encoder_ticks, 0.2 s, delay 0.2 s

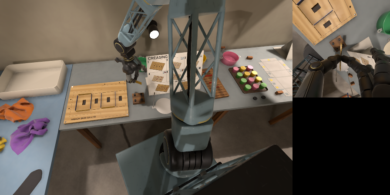R joints 20 25 26 124 -29 37 80, 587 -16 226, 1 -11 -99, 60 -80 9, 0, tips 0 -12 175, 30 95 176, 0 8 177, -30 95 176. Torso joints 583. Base. Head -25 56. Camera 4 173 922, 50 -23 -83, -42 -91 0
2278,2338,2339,3454,1718,2465,2961,0,0,-12,175,30,95,176,0,8,177,-30,95,176,583,0,0,2048,1763,2689

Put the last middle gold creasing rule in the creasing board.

2193,2445,2349,3370,1627,2459,2937,0,0,-1,171,30,95,176,0,-7,170,-30,95,176,584,0,0,2048,1763,2689
